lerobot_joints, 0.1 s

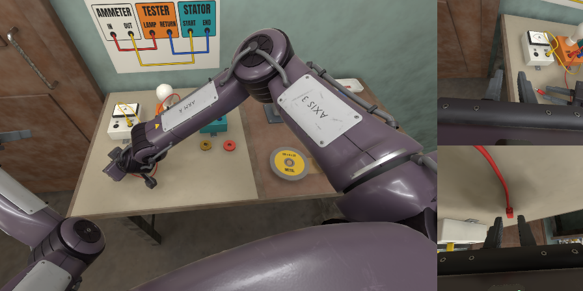R joints 93 0 -126 85 -20 -28 -50, 559 158 30, 57 46 -68, -63 78 0, 24. L joints 41 -5 30 94 62 -113 78, 613 331 187, 62 -45 -64, -43 -88 20, 24. Torso joints 757. Base. Head -21 54. Camera 125 -24 596, 54 -21 -81, -36 -93 0
{"right_j1.pos": 93.2, "right_j2.pos": -0.2, "right_j3.pos": -126.3, "right_j4.pos": 84.6, "right_j5.pos": -19.7, "right_j6.pos": -27.5, "right_j7.pos": -50.1, "right_grip.pos": 22, "left_j1.pos": 40.7, "left_j2.pos": -5.5, "left_j3.pos": 29.9, "left_j4.pos": 93.5, "left_j5.pos": 61.9, "left_j6.pos": -113.0, "left_j7.pos": 78.1, "left_grip.pos": 22, "t1.pos": 756.9, "forward.pos": 0.0, "left.pos": 0.0, "turn_left.pos": 0.0, "pan.pos": -21.1, "tilt.pos": 54.0}

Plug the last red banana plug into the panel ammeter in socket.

{"right_j1.pos": 91.2, "right_j2.pos": -1.1, "right_j3.pos": -126.9, "right_j4.pos": 81.9, "right_j5.pos": -18.0, "right_j6.pos": -27.1, "right_j7.pos": -51.4, "right_grip.pos": 22, "left_j1.pos": 40.6, "left_j2.pos": -5.4, "left_j3.pos": 29.8, "left_j4.pos": 93.6, "left_j5.pos": 61.9, "left_j6.pos": -113.1, "left_j7.pos": 78.1, "left_grip.pos": 22, "t1.pos": 756.8, "forward.pos": -0.1, "left.pos": 0.0, "turn_left.pos": 0.0, "pan.pos": -21.1, "tilt.pos": 54.0}
